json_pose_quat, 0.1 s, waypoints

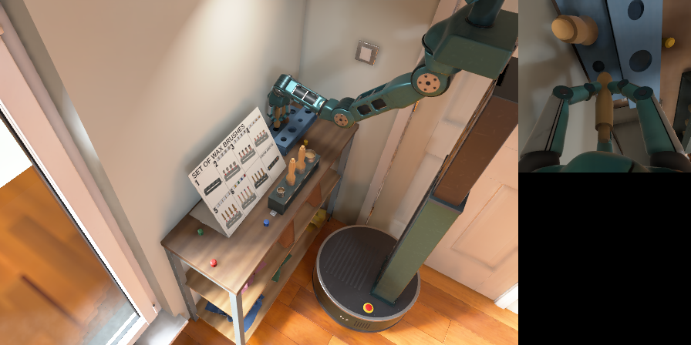R 619 -67 106, 1 -1 -100, -67 75 -1, 12, tips 0 -14 151, 12 7 152, -12 7 152. Base. Camera 18 1042 1233, 34 -54 -77, -84 -54 1
{"arm": {"position": [0.619, -0.067, 0.106], "rotation": [0.006, -0.357, 0.934, -0.005], "gripper": 0.012, "thumb": [0.000, -0.014, 0.151], "index": [0.012, 0.007, 0.152], "middle": [-0.012, 0.007, 0.152]}, "base": [0.000, 0.000, 0.000]}

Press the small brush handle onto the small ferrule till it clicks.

{"arm": {"position": [0.552, 0.021, 0.166], "rotation": [0.002, -0.405, 0.914, -0.006], "gripper": 0.033, "thumb": [0.000, 0.017, 0.130], "index": [-0.025, -0.015, 0.117], "middle": [0.026, -0.015, 0.116]}, "base": [0.000, 0.000, -0.001]}
